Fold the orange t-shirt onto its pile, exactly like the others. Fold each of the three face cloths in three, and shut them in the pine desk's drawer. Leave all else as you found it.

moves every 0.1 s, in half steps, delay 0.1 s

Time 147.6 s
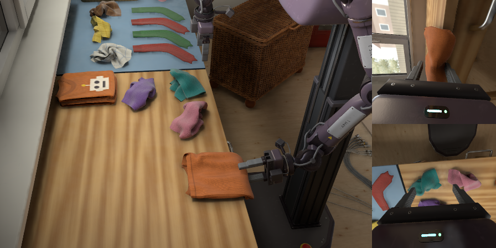C541 R521693573500600500514500401096e535597640 L549737468402517487517598502046e631649465

hold
L503500500500500500484
hold
hold
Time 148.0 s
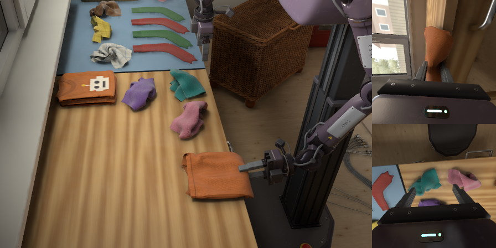C541 R521693573500600500514500401096e535597640 L549737468402518487517598502031e631649465

L501500499500500500497
hold
hold
L500500500500500500490
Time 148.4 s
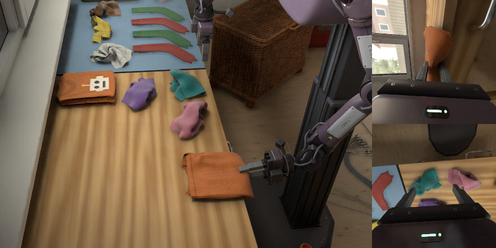C541 R521693573500600500514500401096e535597640 L550737468403518487518598502028e631649465

L500500500500500500490
L501500499501500501497
hold
hold
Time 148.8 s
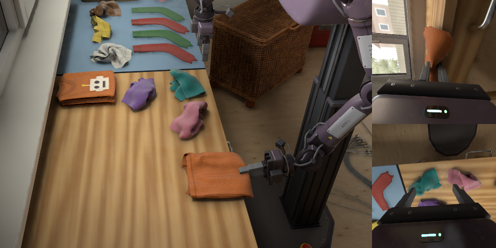C541 R521693573500600500514500401096e535597640 L550737468402518487517598503018e631650466

hold
hold
hold
L500498500500500500492
L500500500500500500492
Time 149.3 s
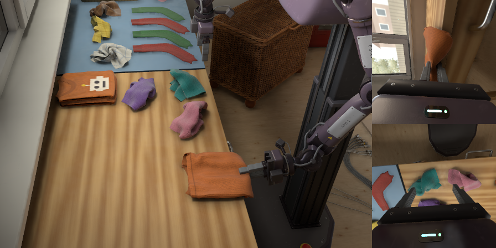C541 R521693573500600500514500401096e535597640 L550737468402518487517598503011e631650466

L501500499500500500495
L500500500500500500495
L500500500500500500495
L501500499500500500495
L501500499
hold
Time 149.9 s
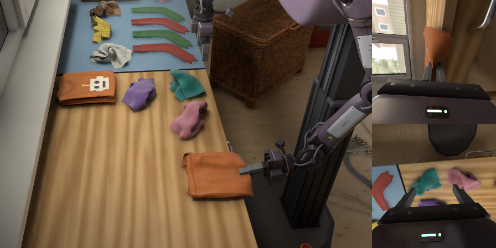C541 R521693573500600500514500401096e535597640 L550737468403518487518598503009e631650466

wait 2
L494486497500500494500
L492474497502498487500
L492468497503498483500
L492468497502500482500
